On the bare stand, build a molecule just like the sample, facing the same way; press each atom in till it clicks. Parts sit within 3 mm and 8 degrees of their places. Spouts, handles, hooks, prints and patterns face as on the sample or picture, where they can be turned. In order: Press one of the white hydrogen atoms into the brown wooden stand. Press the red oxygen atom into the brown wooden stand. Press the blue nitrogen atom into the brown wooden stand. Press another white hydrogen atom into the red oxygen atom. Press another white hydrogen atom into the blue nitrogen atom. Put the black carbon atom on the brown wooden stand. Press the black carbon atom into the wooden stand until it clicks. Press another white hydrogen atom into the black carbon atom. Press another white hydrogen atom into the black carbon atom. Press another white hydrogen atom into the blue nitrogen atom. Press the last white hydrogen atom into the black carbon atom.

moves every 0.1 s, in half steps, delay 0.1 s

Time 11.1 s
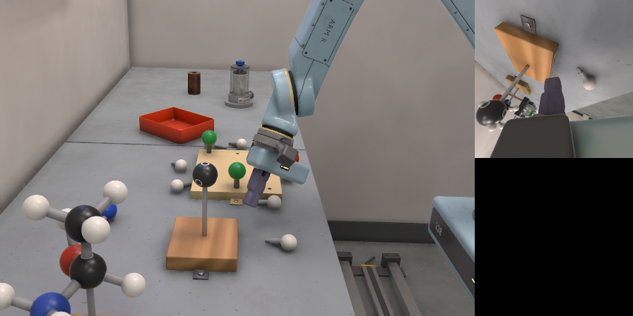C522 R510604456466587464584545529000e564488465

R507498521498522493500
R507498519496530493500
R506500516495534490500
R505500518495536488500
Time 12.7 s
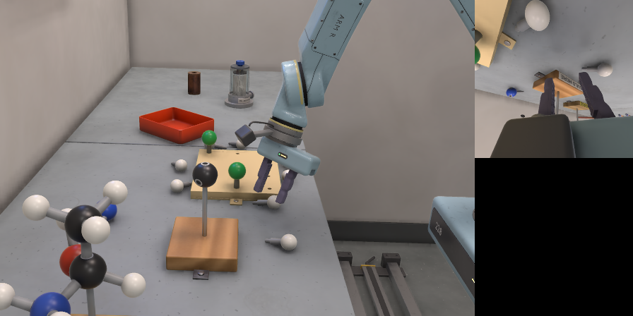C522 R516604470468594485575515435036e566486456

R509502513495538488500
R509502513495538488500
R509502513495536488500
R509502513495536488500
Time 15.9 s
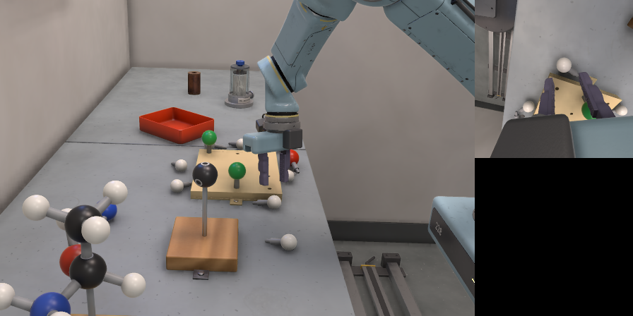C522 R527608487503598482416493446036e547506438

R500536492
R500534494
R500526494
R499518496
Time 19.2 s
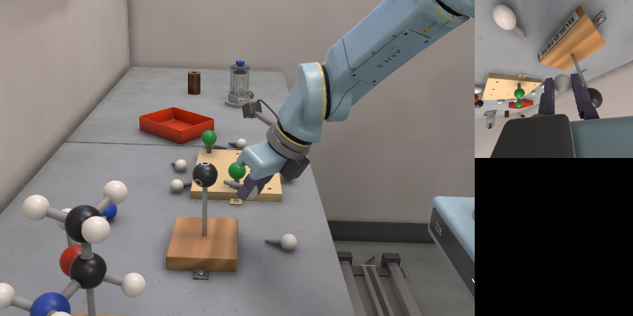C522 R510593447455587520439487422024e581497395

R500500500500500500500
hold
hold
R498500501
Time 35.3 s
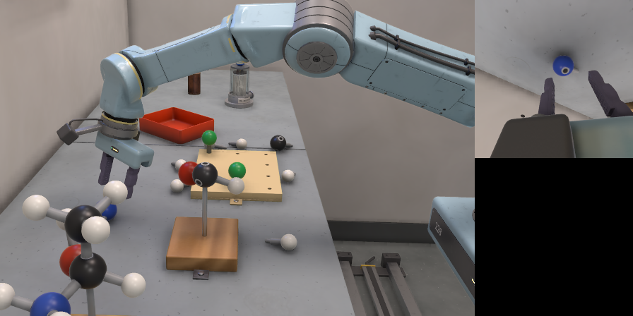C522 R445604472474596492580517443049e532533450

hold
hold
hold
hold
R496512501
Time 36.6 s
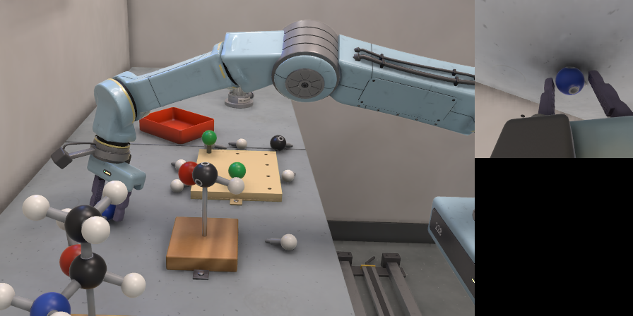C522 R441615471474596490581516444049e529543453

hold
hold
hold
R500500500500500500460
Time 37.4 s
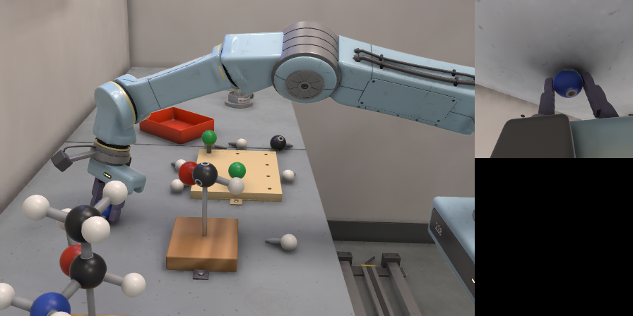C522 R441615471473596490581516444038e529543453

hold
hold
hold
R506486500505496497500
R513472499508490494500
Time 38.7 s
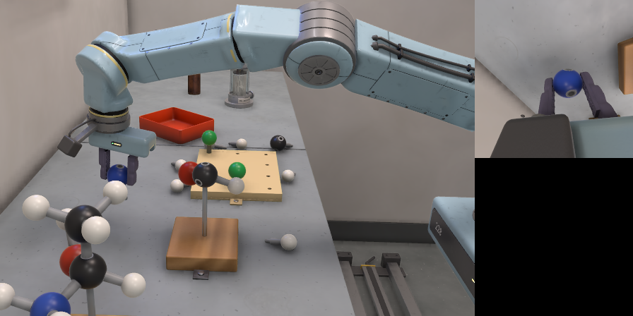C522 R450594465494599513598509480038e532534441

R521450479523474484500
R521450477521474483500
R521450477521474483500
R522450475523472484500
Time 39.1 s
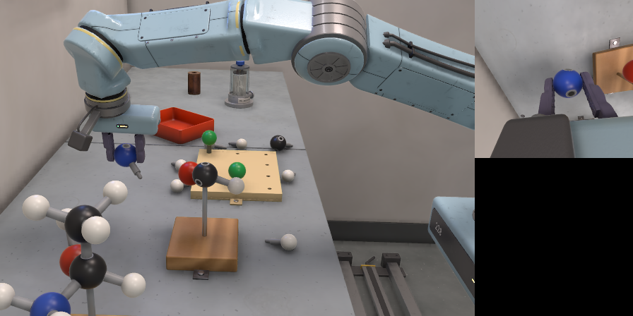C522 R454583460501596529600499500038e535531435

R524452474523474484500
R525454472523474484500
R525456470523474486500
R526458466523474486500
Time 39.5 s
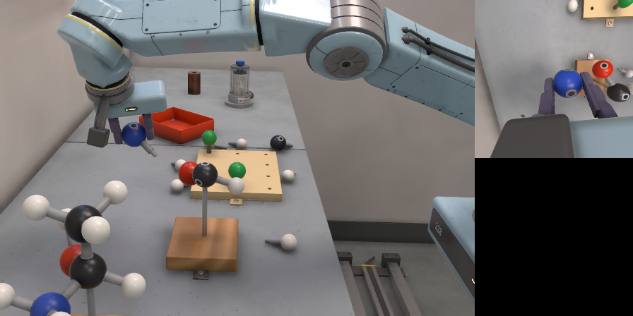C522 R460573454505589545597485519038e539526426

R530462463523474484500
R532468461523474484500
R533476458521474483500
R534482456523474484500
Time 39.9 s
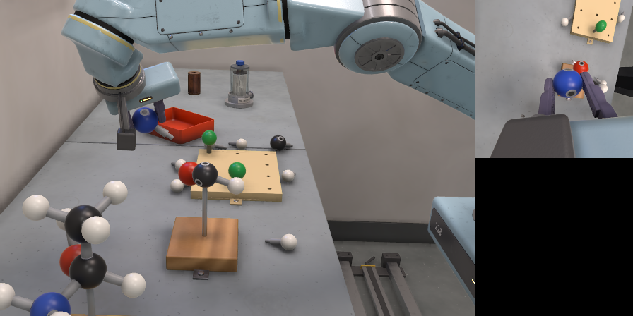C522 R466566446504580560589470534038e546522414

R534492456523474484500
R534500454523474484500
R534508456523474486500
R534516456521474485500e543502438
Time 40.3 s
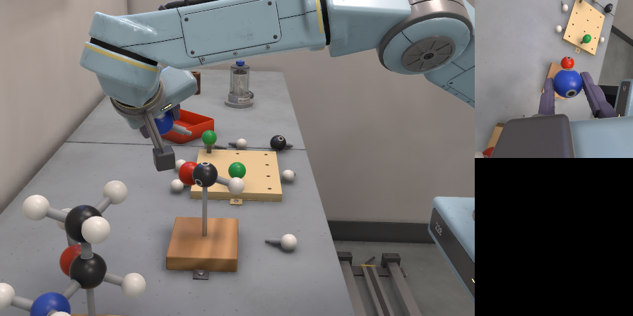C522 R473566436500568574577453544038e554519401

R534520454521474483500e543508439
R530526455523474484500
R527530458523474486500
R526534460523474486500
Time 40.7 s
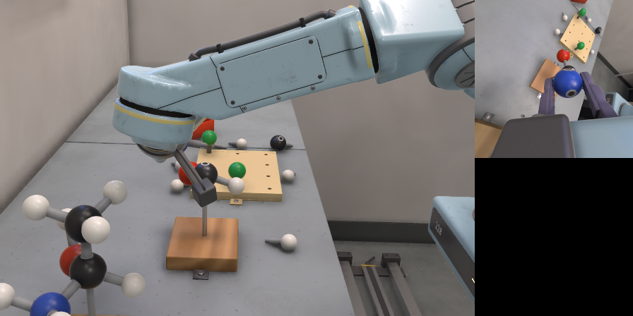C522 R480571426491555583561437548038e563522389

R524538461523474484500
R521540462521474483500
R521544464521474485500
R520548468523474486500
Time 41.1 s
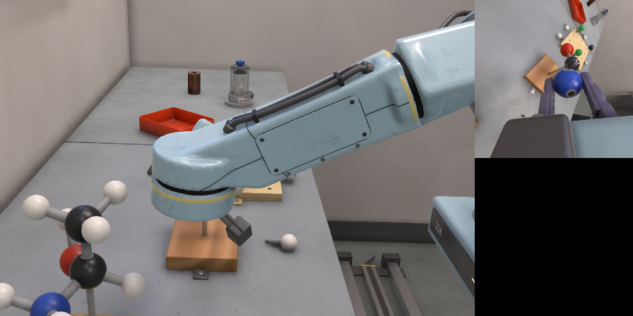C522 R485580418480543588543423547038e570527380

R514554479523474484500
R507554492521474483500
R494550513521474485500
R485544531521474485500
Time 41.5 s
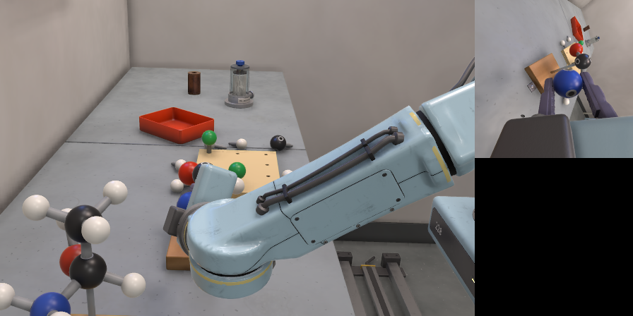C522 R486591416467531589524411539038e573535373

R478532546520476487500
R478518548518478489500
R481510544513484491500
R488506536507492496500
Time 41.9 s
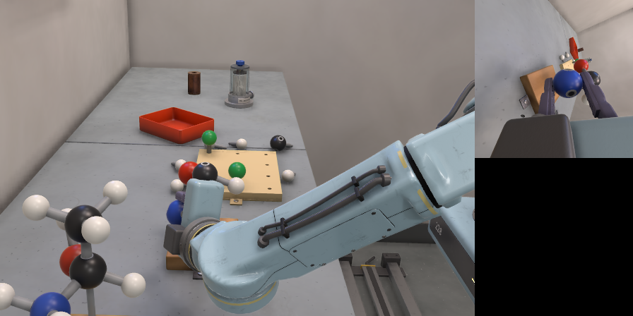C522 R482596426456523587510405530038e572540373

R494504521502496499500
R498500508
hold
hold
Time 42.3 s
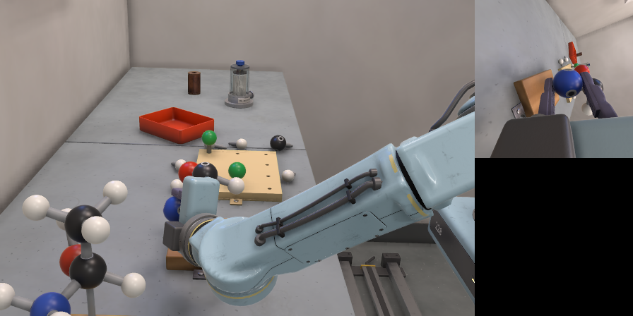C522 R481597429454522586509405529038e571540373

R501498504500502500500
R502496507500504500500
R504496509
R505496510
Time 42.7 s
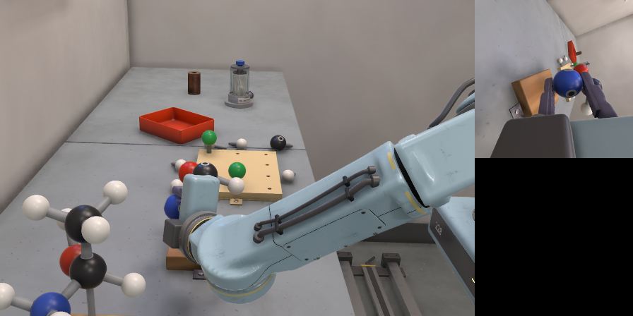C522 R481596430456522587510405529038e571540373

R507494512
R505494512
R505496510
R507494512
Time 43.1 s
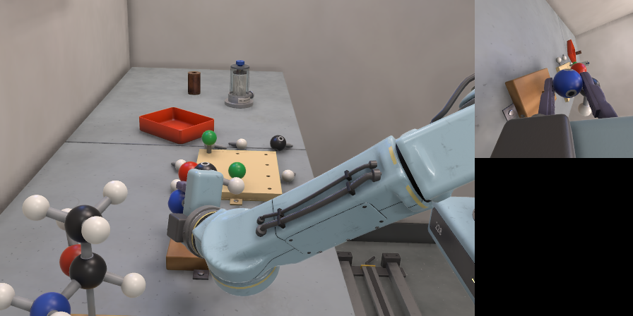C522 R483595432456522587510405529038e571539373

R507494510
R505494510
R508494515
R510492517
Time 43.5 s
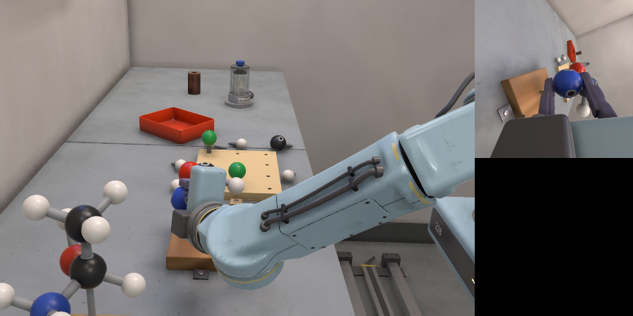C522 R483595433454523586509405530037e572537373

R511490520
hold
R505494512
R501498504
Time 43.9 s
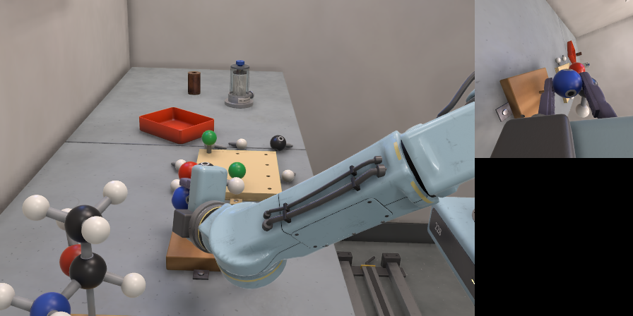C522 R483595433454523586509405530037e573537373

R500498500
R499500498
hold
hold
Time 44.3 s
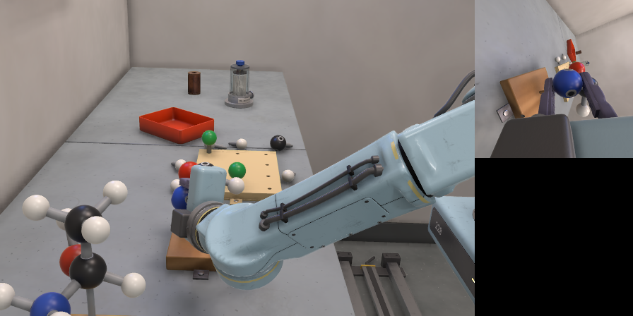C522 R483595433456523587509405530037e572538373

R498500499502500501511
hold
hold
hold
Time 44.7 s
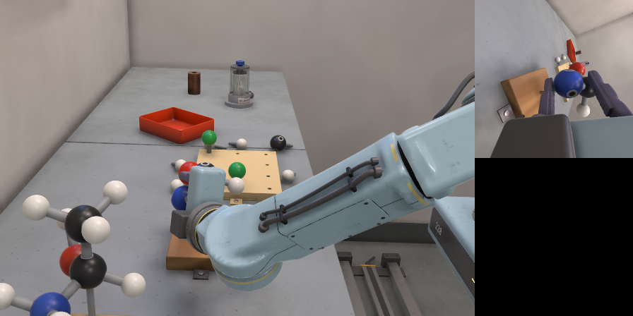C522 R483595433456522587510405529049e572538373

hold
R501502498
R504504493
R512500481497498495500
R519494470496494493460
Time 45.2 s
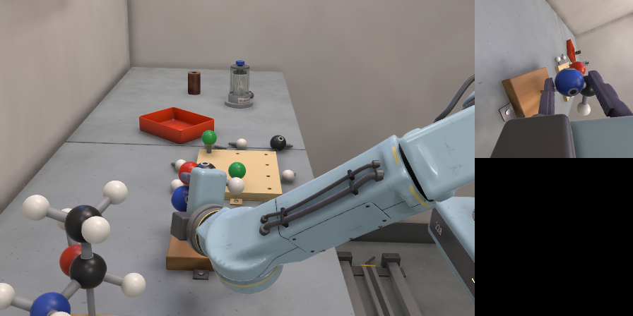C522 R484595431455523586508405530049e573537373

R530484467493490488460
R541474474490488483460
R548462501485486479462
R548456528484484477500
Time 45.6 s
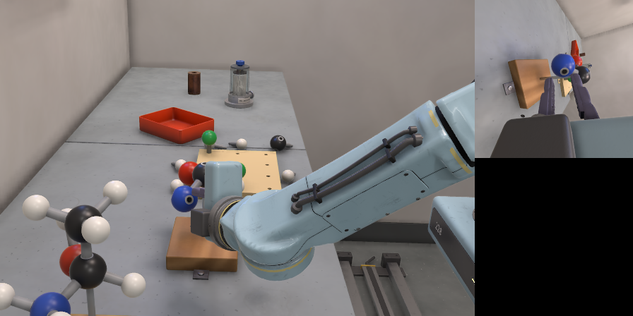C522 R492590427451535580494407537010e581523374

R546456549484482475500
R545462559485480473500
R541470566483480472500
R539476574483480472500
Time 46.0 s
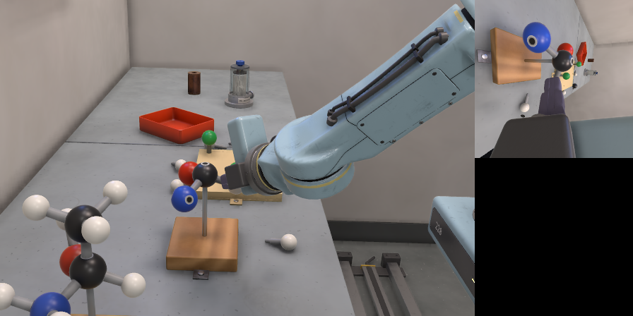C522 R502582439449554567470416545000e587500387

R538488578483482474500
R535500581483482474500
R530514582485480473500
R529522581484480475500
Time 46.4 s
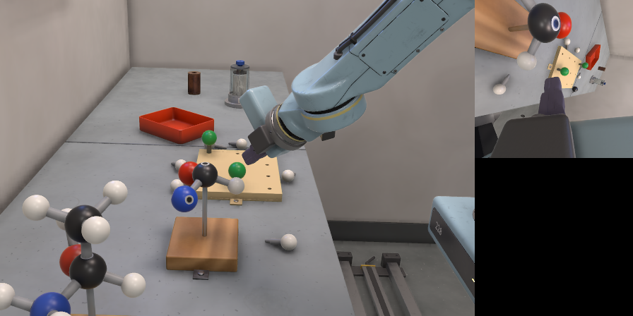C522 R510582456453571552448430549000e585487406

R525526572486484477500
R520526560487486480500
R517526555487486480500e472478596
R515522548490488485500e479484588
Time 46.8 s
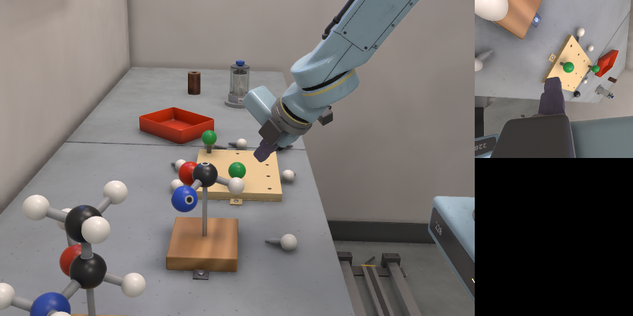C522 R515587469459582540434443549000e581482420

R513520541491490487500e484488585
R512518539491492487500e487490588
R511518541491492487500e489492588
R512516539491490487500e491494587
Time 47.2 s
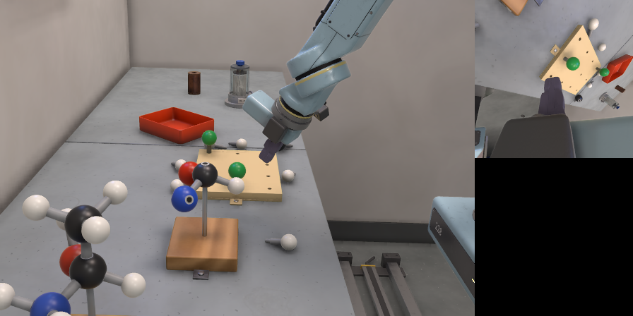C522 R518592479466589531424455547000e576479444

R512516539491490487500e496498584
R512516539493492488500e499500583
R514516539493492488500e500504579
R515516542491490487500e501506582
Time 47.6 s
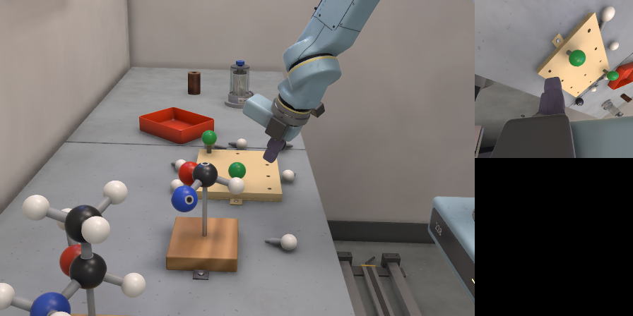C522 R521595487473593524417465544000e576479461

R516516546489488487500e505508583
R515514548490488485500e506512579
R518516553490488485500e508516581
R523518563487486482500e507520583
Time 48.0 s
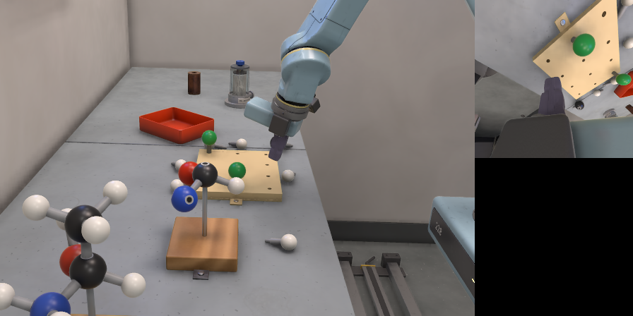C522 R524598497481597515411477538000e577481478

R526520574486484477500e508526588
R526520574486482477500e508530586
R525520565487484480500
R516522544491488487500
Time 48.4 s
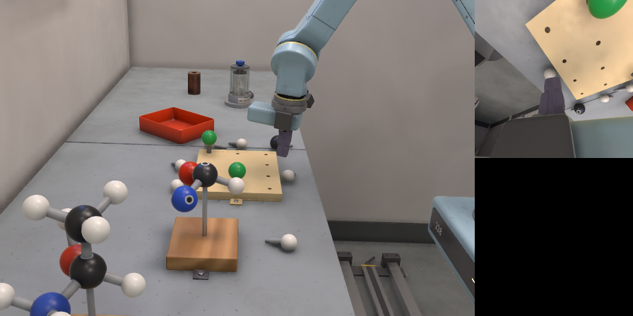C522 R529602511495600504405494530000e579486492

R509522526496492493500
R505512512499498496500
hold
R500500500500500500500
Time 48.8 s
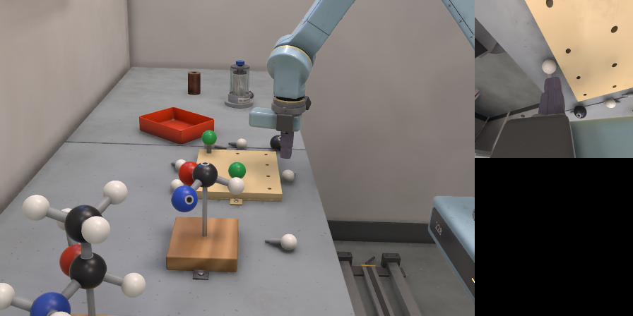C522 R531605516500600501404500526000e578490500

hold
R500504500
R499518498
R499532496
R499530498
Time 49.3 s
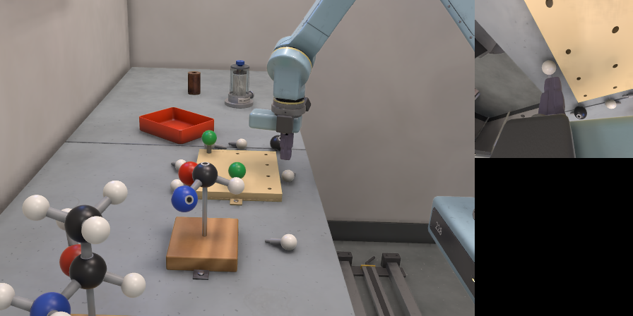C522 R531608515500600501403500526000e576492501

R501522498
R500516500
R500510500
R502504499
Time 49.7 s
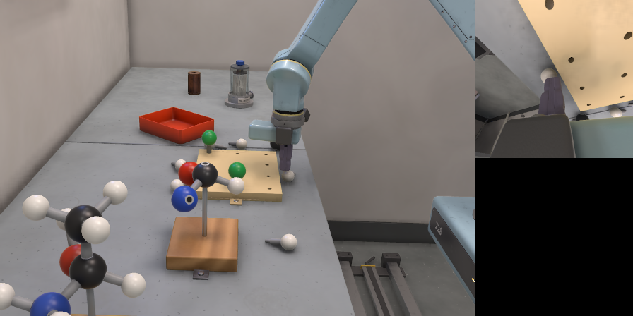C522 R531612515500600501403500526000e574494502

R509504498
R516504496
R522504496
R526506495
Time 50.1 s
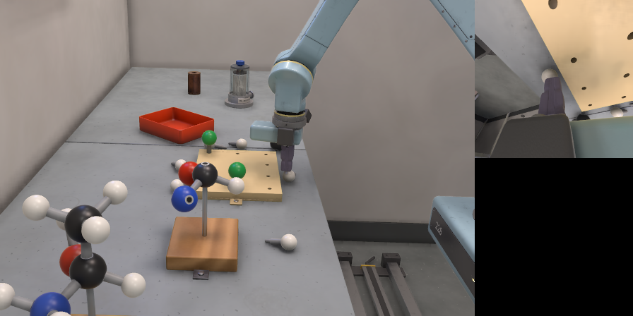C522 R533612514500600501403500526000e575493501

R526504495
R526504497
R521506498
R515504498
